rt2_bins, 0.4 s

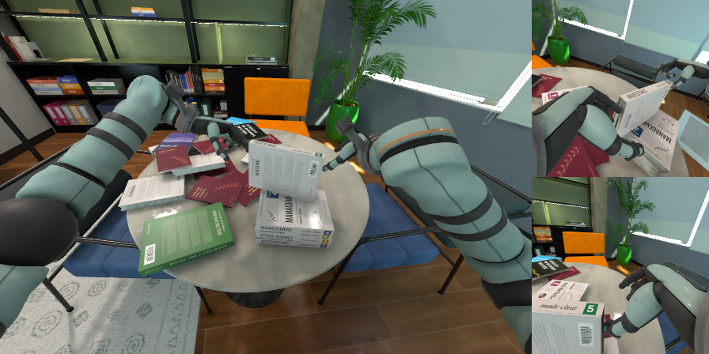R 650 -186 938, 53 42 -74, 73 -67 14, 38, tips 5 6 104, 13 76 106, 5 37 63. L 678 28 937, -61 -55 -56, -73 67 14, 40, tips 13 -3 104, 11 -73 105, 5 -37 62. Base. Head -4 15. Camera 300 -7 1159, 78 -7 -62, -7 -100 3

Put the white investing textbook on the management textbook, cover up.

0 132 122 135 127 129 141 120 133 126 128 128 128 128 128 128 128 121 122 135 128 128 140 124 128 128 128 129 126 128 128 128 128 128 128 128 128 128
